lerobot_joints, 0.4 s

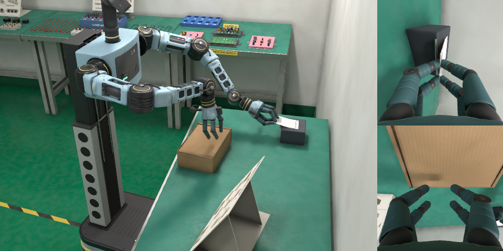R joints 89 19 -98 84 79 -77 -23, 542 -36 151, 20 0 -98, 0 100 0, 39, tips 19 -28 131, 19 27 131, -19 28 131, -19 -27 131. L joints 76 33 -119 62 -25 -29 -41, 741 257 93, 94 -6 -33, 34 7 94, 0, tips 18 6 129, 19 -4 129, -19 -5 130, -19 5 129. Torso joints 754. Base. Camera 1078 -1560 1193, -34 78 -53, 92 38 -2
{"right_j1.pos": 89.3, "right_j2.pos": 18.7, "right_j3.pos": -98.4, "right_j4.pos": 83.8, "right_j5.pos": 78.9, "right_j6.pos": -76.6, "right_j7.pos": -22.7, "right_grip.pos": 35, "right_thumb_x.pos": 18.5, "right_thumb_y.pos": -27.6, "right_thumb_z.pos": 130.8, "right_index_x.pos": 18.6, "right_index_y.pos": 27.2, "right_index_z.pos": 131.1, "right_middle_x.pos": -18.6, "right_middle_y.pos": 27.5, "right_middle_z.pos": 131.0, "right_ring_x.pos": -18.6, "right_ring_y.pos": -27.3, "right_ring_z.pos": 130.8, "left_j1.pos": 76.4, "left_j2.pos": 33.0, "left_j3.pos": -119.2, "left_j4.pos": 62.1, "left_j5.pos": -24.5, "left_j6.pos": -29.4, "left_j7.pos": -40.7, "left_grip.pos": 0, "left_thumb_x.pos": 18.5, "left_thumb_y.pos": 5.9, "left_thumb_z.pos": 129.0, "left_index_x.pos": 18.6, "left_index_y.pos": -3.8, "left_index_z.pos": 129.1, "left_middle_x.pos": -18.6, "left_middle_y.pos": -5.1, "left_middle_z.pos": 129.9, "left_ring_x.pos": -18.6, "left_ring_y.pos": 4.6, "left_ring_z.pos": 129.2, "t1.pos": 754.4, "forward.pos": 0.0, "left.pos": 0.0, "turn_left.pos": 0.0}

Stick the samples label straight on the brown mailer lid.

{"right_j1.pos": 89.5, "right_j2.pos": 11.6, "right_j3.pos": -97.0, "right_j4.pos": 75.1, "right_j5.pos": 80.1, "right_j6.pos": -77.8, "right_j7.pos": -24.7, "right_grip.pos": 35, "right_thumb_x.pos": 18.5, "right_thumb_y.pos": -28.1, "right_thumb_z.pos": 131.4, "right_index_x.pos": 18.6, "right_index_y.pos": 27.3, "right_index_z.pos": 131.0, "right_middle_x.pos": -18.6, "right_middle_y.pos": 27.7, "right_middle_z.pos": 130.7, "right_ring_x.pos": -18.6, "right_ring_y.pos": -27.1, "right_ring_z.pos": 130.7, "left_j1.pos": 90.3, "left_j2.pos": 44.6, "left_j3.pos": -124.9, "left_j4.pos": 90.0, "left_j5.pos": -12.7, "left_j6.pos": -38.8, "left_j7.pos": -53.1, "left_grip.pos": 0, "left_thumb_x.pos": 18.4, "left_thumb_y.pos": -19.9, "left_thumb_z.pos": 110.7, "left_index_x.pos": 18.6, "left_index_y.pos": 31.6, "left_index_z.pos": 98.4, "left_middle_x.pos": -18.6, "left_middle_y.pos": 33.2, "left_middle_z.pos": 95.8, "left_ring_x.pos": -18.6, "left_ring_y.pos": -32.5, "left_ring_z.pos": 97.8, "t1.pos": 754.2, "forward.pos": 0.0, "left.pos": 0.0, "turn_left.pos": 0.0}
